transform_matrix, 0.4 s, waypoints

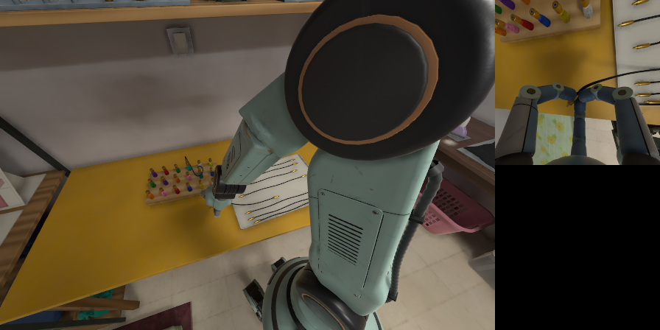R 364 100 140, 37 14 -92, -75 -54 -39, 4, tips 0 -11 131, 7 7 131, -6 8 132. Base. Head -34 49. Camera 38 166 713, 55 -37 -75, -56 -83 0
matrix: 0.552 -0.746 0.372 0.364 -0.829 -0.541 0.144 0.100 0.094 -0.388 -0.917 0.140; gripper: 0.004; thumb: 0.000 -0.011 0.131; index: 0.007 0.007 0.131; middle: -0.006 0.008 0.132
base: 0.000 0.000 0.000
head: -0.594 0.851

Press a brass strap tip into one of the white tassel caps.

matrix: 0.607 -0.686 0.402 0.370 -0.786 -0.594 0.172 0.112 0.121 -0.420 -0.900 0.149; gripper: 0.000; thumb: 0.000 -0.001 0.126; index: -0.003 -0.001 0.123; middle: 0.003 -0.001 0.123
head: -0.593 0.851
